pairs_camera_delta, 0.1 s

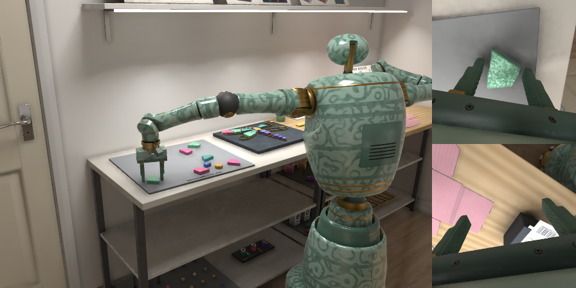R 832 -186 2052, -1 95 33, -19 32 -93, 110. L -243 131 1497, 0 95 32, -96 8 -25, 60. Base. Camera 638, 0 -95 -32

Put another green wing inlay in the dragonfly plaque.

R: position x=+0 y=+0 z=+0 | L: position x=+1 y=+0 z=-1 grip=-19 | base forward=+0 left=+0 turn_left=+0.0
